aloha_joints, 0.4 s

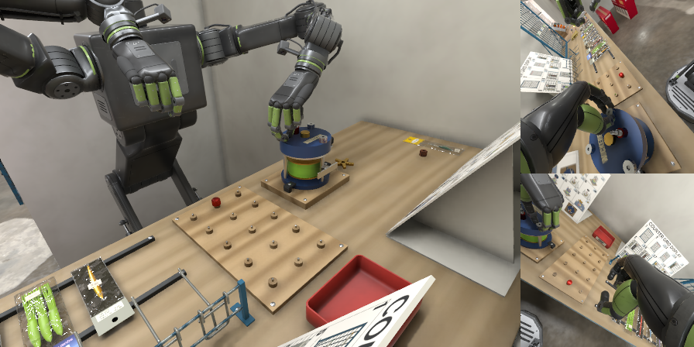R joints 137 44 -109 132 -93 73 -97, 385 -121 233, 0 0 -100, 100 8 0, 13, tips 18 27 106, 18 67 108, 6 43 74, -10 40 66, -22 39 60. L joints 105 44 -103 95 126 -60 -48, 469 114 145, 1 0 -100, -2 100 0, 8, tips 16 -37 123, 24 -62 125, 6 -59 124, -10 -40 62, -21 -40 56. Torso joints 357. Base. Camera 920 -343 408, -67 55 -49, 66 75 -7
[1.831, 0.774, -1.790, 1.660, 2.206, -1.042, -0.833, 0.09, 0.016, -0.037, 0.123, 0.024, -0.062, 0.125, 0.006, -0.059, 0.124, -0.010, -0.040, 0.062, -0.021, -0.040, 0.056, 2.384, 0.775, -1.908, 2.304, -1.621, 1.278, -1.692, 0.14, 0.018, 0.027, 0.106, 0.018, 0.067, 0.108, 0.006, 0.043, 0.074, -0.010, 0.040, 0.066, -0.022, 0.039, 0.060, 0.357, 0.000, 0.000, 0.000]

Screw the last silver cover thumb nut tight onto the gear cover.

[1.753, 0.646, -1.705, 1.445, 2.324, -1.354, -1.281, 0.00, 0.016, -0.051, 0.119, 0.023, -0.052, 0.122, 0.006, -0.055, 0.122, -0.010, -0.041, 0.058, -0.021, -0.041, 0.052, 2.386, 0.776, -1.907, 2.308, -1.621, 1.279, -1.688, 0.14, 0.018, 0.026, 0.106, 0.017, 0.068, 0.108, 0.006, 0.044, 0.074, -0.010, 0.040, 0.066, -0.021, 0.039, 0.059, 0.357, 0.000, 0.000, 0.000]
